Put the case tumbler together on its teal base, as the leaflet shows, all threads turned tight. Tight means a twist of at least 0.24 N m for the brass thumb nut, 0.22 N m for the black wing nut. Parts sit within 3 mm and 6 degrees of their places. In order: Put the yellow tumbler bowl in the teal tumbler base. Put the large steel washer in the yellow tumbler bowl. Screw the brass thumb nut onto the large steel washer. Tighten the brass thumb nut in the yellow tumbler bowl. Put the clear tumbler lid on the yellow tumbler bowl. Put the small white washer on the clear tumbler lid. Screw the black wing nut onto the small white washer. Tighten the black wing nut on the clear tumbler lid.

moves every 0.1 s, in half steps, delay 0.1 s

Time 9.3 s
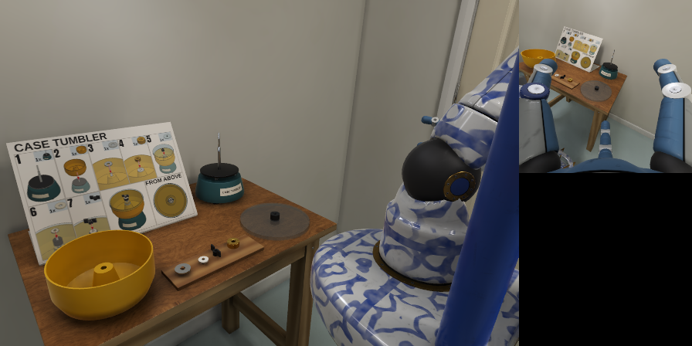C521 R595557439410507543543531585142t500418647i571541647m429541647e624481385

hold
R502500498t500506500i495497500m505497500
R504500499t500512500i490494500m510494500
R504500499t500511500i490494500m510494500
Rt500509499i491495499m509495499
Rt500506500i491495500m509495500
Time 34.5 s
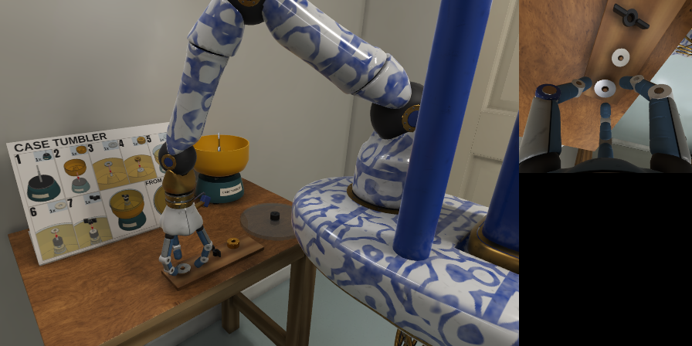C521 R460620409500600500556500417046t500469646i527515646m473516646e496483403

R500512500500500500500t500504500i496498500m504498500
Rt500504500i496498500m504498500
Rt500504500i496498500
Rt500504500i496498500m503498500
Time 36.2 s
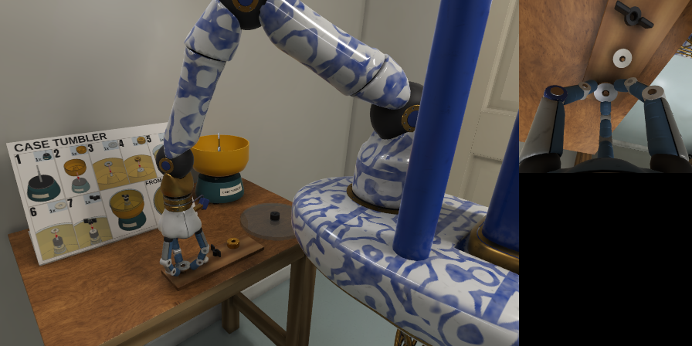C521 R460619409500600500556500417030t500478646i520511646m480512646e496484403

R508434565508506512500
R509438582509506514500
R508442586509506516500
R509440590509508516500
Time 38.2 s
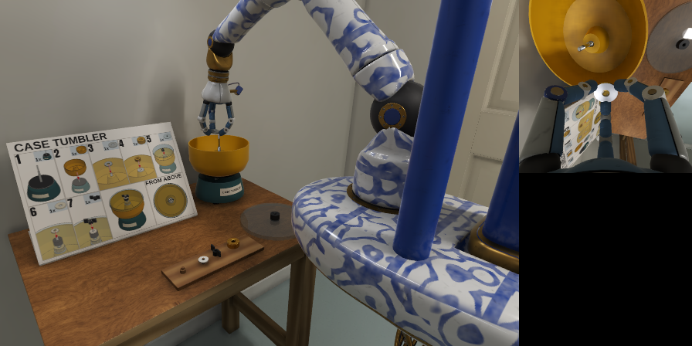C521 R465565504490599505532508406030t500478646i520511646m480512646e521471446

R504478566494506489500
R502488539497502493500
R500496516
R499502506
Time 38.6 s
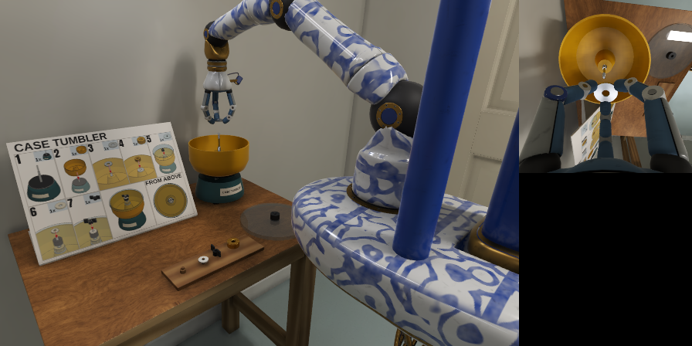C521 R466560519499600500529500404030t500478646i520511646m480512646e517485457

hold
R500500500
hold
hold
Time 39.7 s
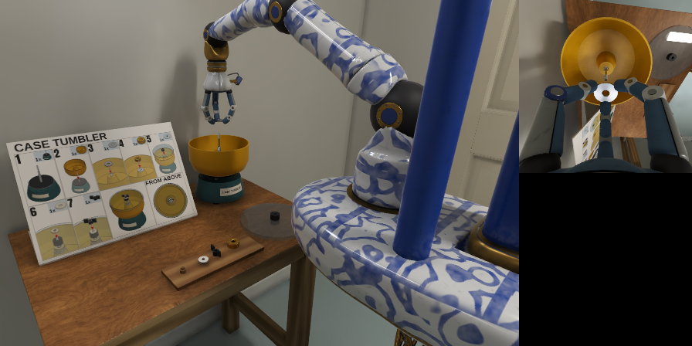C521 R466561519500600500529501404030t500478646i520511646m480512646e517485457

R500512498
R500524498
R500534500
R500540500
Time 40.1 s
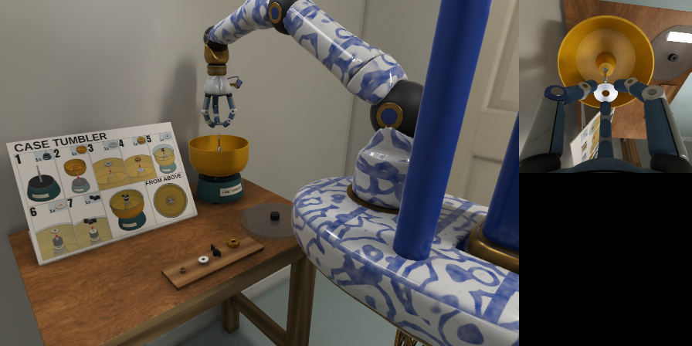C521 R466565519500600500529500404030t500478646i520511646m480512646e517486458

R500542500
R500540500
R500544500
R500552500
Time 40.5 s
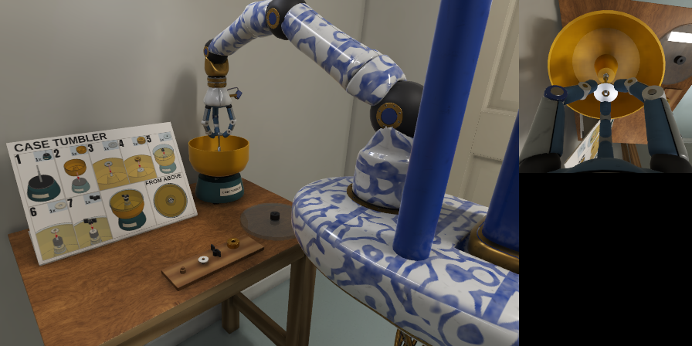C521 R466574519500600500529500404030t500478646i520511646m480512646e516489459

R500554500
R500548500t500509496i489494495m511493495
R500536498t500503499i496498499m504498499
R500522498t500499500i501501500m499500500
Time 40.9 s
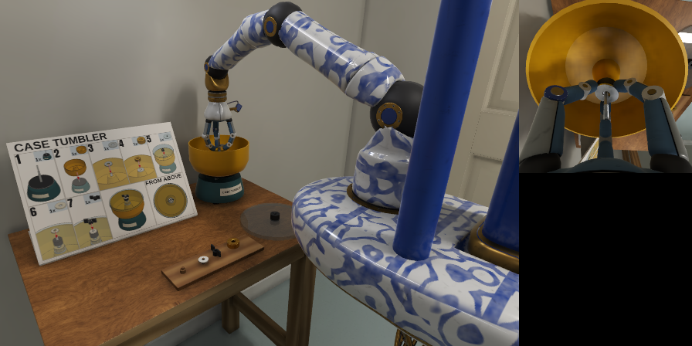C521 R465585519500600500529500404019t500482644i515508644m484509644e514493461

Rt500493502i508504503m492505503
R502508500t500494501i509505503m491505503
R500508500t500496501i509505503m491505503
Rt500497500i510505503m491506503
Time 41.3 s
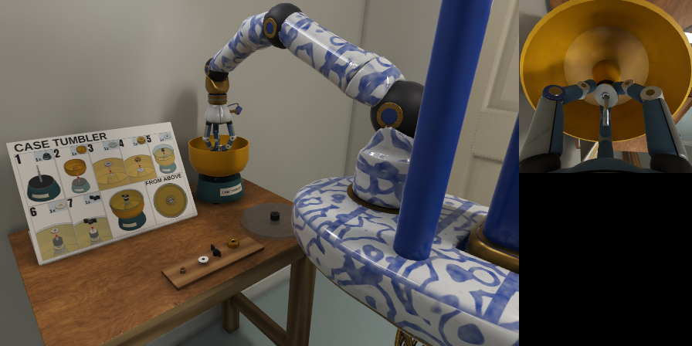C521 R466585519499600501529501404024t500476646i515509643m484509643e514493461

Ri511506503m490506503
Ri511506504m491505503
Ri512507505m499501501
Ri513508505m501499500
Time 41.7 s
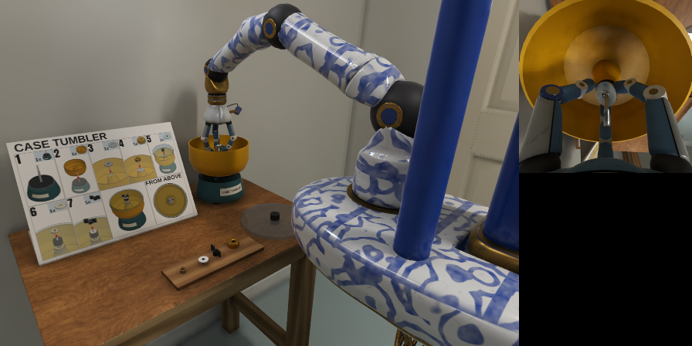C521 R465586519500600501529501404035t500474646i518510642m475515646e514494461

Ri514508506
Ri515509506m501499499
R502506500i515509506
R504496499i515509506
R502482500t500499500i506504502
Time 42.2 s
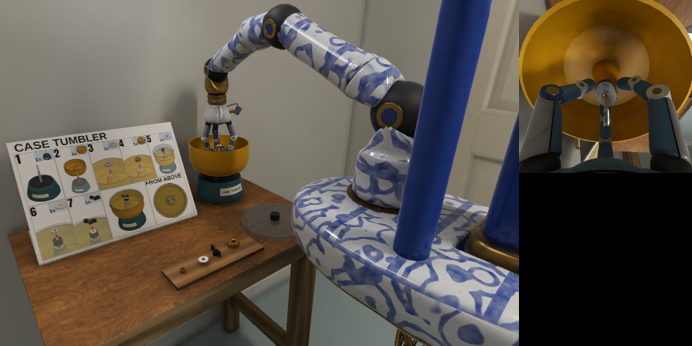C521 R466586519500600500529500404042t500474646i529516648m477513645e514494461

R500462500t500498501i495497499m499501501
R502456500i492496498
R514464503
R525476506t500499500e509482498
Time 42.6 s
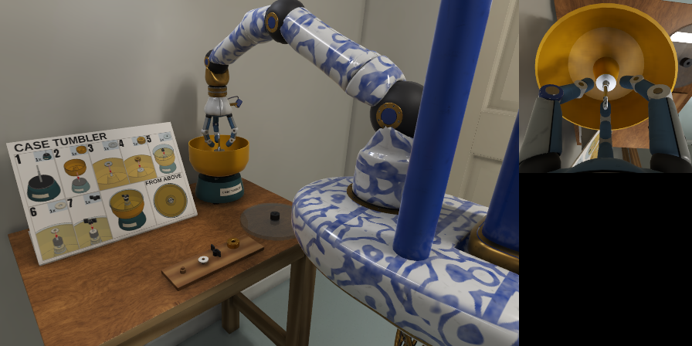C521 R466579519499600501529501404043t500472646i527516647m476514646e515491460

R529488508e509486498
R525496506
R516498503
R506500501
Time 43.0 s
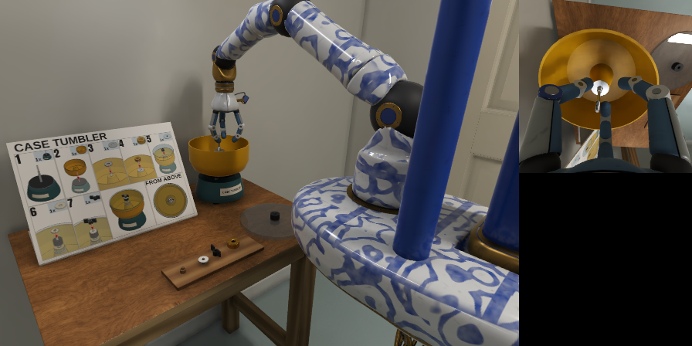C521 R472576521499600501529501404042t500471646i526515647m475514646e518487459

hold
hold
hold
R500484500
R500466498
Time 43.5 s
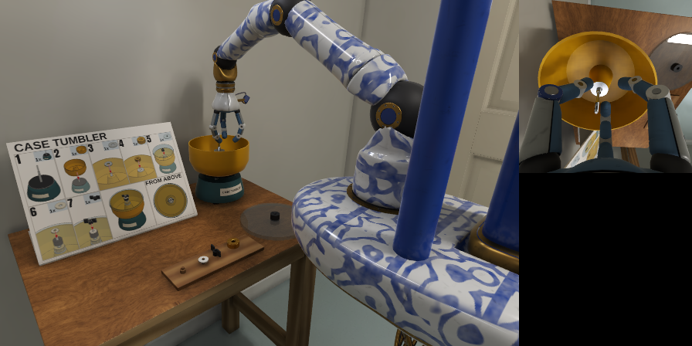C521 R472576521500600500529501404042t500471646i526515647m475514646e518487459

R506440491
R511426480503496503500t500498500i501500499m498501500
R528452449512488511500
R545490418519480515500i501501500e570390425
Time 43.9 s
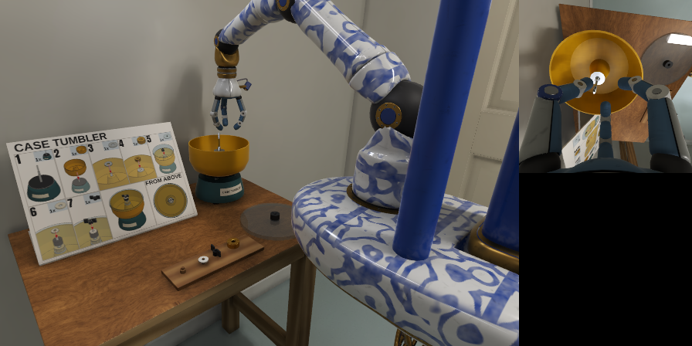C521 R473564518497600503531504405043t500470646i526515646m475515646e521480456

R553510401521478515500e585400429
R551520399521476515500e585422439
R543530399518476512500e572448450
R535538397513476507500e555466463
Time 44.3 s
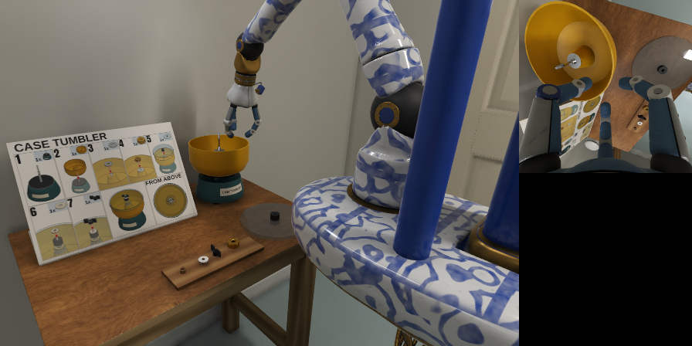C521 R484566498484597518545523414045t500469646i527516647m474515646e538459441

R524546399508476502500e530480476
R515552403504476501500e506490481
R507558405500478498500e483500486
R500562406497478495500
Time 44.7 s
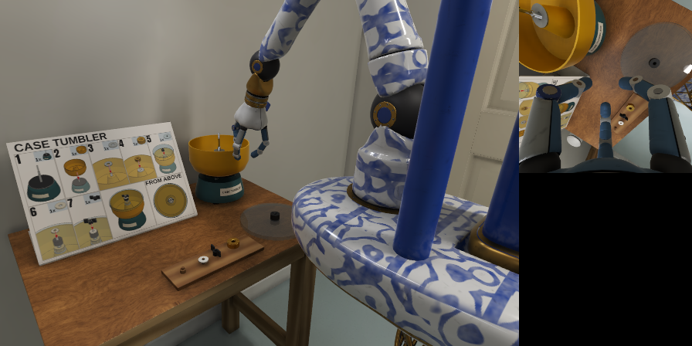C521 R489577477478595521558530425046t500469646i527516647m474515646e545454434

R497564411495478495500
R497564411495478495500
R498564409495478495500
R495562411495478495500
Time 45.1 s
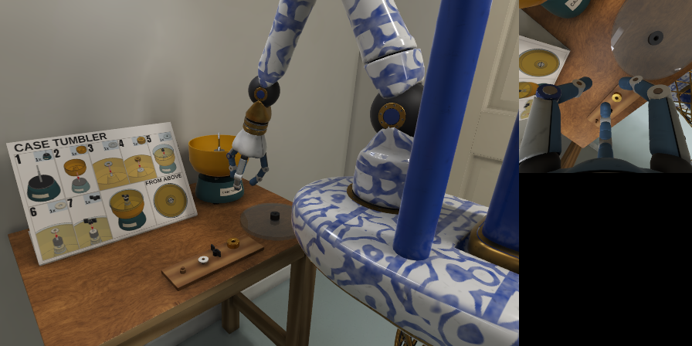C521 R489590457478597515571526435046t500469646i527516647m474515646e535456431

R496562415497478495500
R499556422497480497500
R498540442496486499500
R500524465498490500500
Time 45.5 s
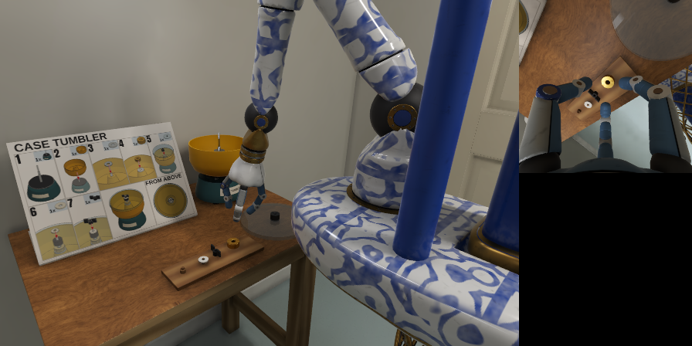C521 R489603440480597509581522446046t500469646i527516647m474515646e520462424

R500512484
hold
R500502500
hold
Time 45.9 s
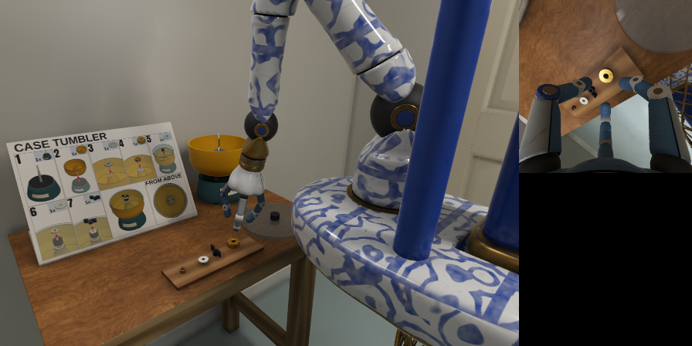C521 R489605436479597508583522448046t500469646i527516647m474515646e516465421

hold
hold
hold
R496508501497500493500
R491520502495500487500
